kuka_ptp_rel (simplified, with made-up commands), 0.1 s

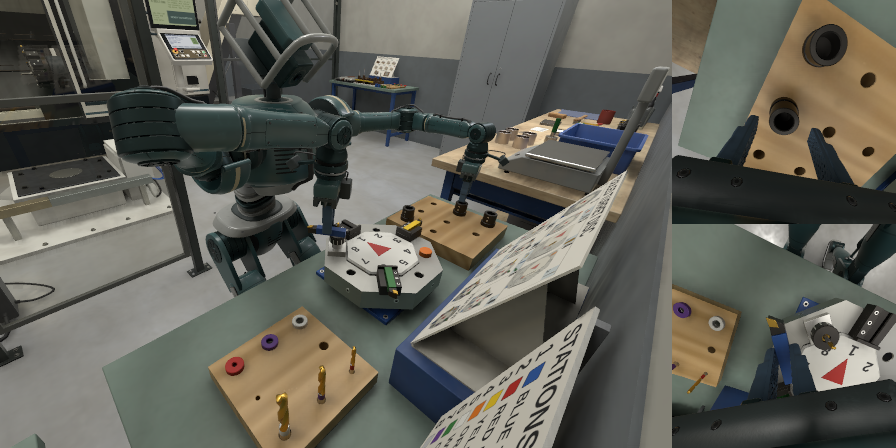R joints 123 41 -106 127 -66 81 52, 326 -128 993, 0 -1 -100, -47 88 0, 15. L joints 87 69 -84 87 89 -94 25, 471 435 918, 0 0 -100, 12 -99 0, 60. Torso joints 336. Base. Camera 687 -593 1350, -51 69 -51, 79 61 4

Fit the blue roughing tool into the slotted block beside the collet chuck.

R: PTP_REL {A1 0.72, A2 -5.01, A3 1.17, A4 -1.23, A5 1.78, A6 -1.44, A7 8.35}
R: GRIP(0.3)
